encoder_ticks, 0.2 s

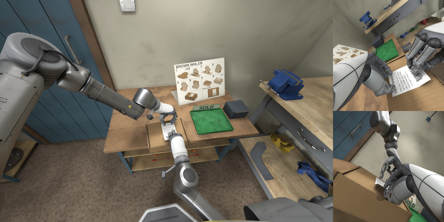R joints -15 13 -41 114 -74 -41 76, 483 -100 84, 73 -1 -68, 68 -2 73, 4, tips 18 44 131, 25 65 135, 7 63 135, -11 43 70. L joints 99 27 -126 98 40 0 58, 576 -97 107, 1 -2 -100, -14 99 -2, 29, tips 15 -28 135, 25 -73 136, 7 -73 135, -11 -44 71. Torso joints 668. Base. Head -9 46. Camera 133 -13 668, 69 -11 -72, -16 -99 0
1881,2191,1582,3347,1203,1581,2909,4,18,44,131,25,65,135,7,63,135,-11,43,70,3176,2353,620,3161,2506,2048,2706,29,15,-28,135,25,-73,136,7,-73,135,-11,-44,71,668,0,0,2048,1940,2569

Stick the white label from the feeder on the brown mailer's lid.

1901,2185,1572,3371,1307,1536,2806,13,16,35,134,25,65,135,7,63,135,-11,43,70,3170,2347,615,3146,2508,2057,2703,29,15,-28,135,26,-73,135,7,-73,135,-11,-43,71,668,0,0,2048,1940,2569
